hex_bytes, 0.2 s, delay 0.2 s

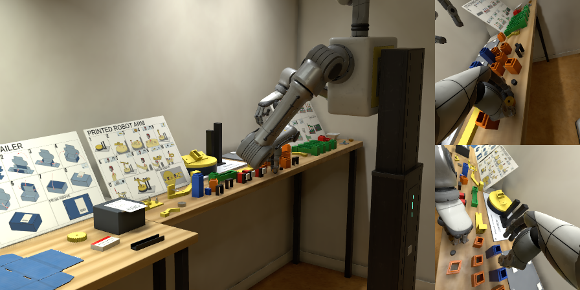R 229 412 2551, 0 100 0, -97 0 -22, 43, tips 14 21 134, 26 80 135, 7 80 135, -11 43 71. L 247 587 2406, 0 100 0, 0 0 -100, 20, tips 15 -30 135, 26 -66 136, 7 -66 136, -11 -43 71. Base. Camera 604, 0 20 98, 100 0 0

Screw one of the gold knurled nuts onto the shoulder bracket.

80080080080080080095D8008008008008008008008008008008008007F68017577FE8017F2FAA80C7927C47F58497E27FA8437E18007FF7EC800800800
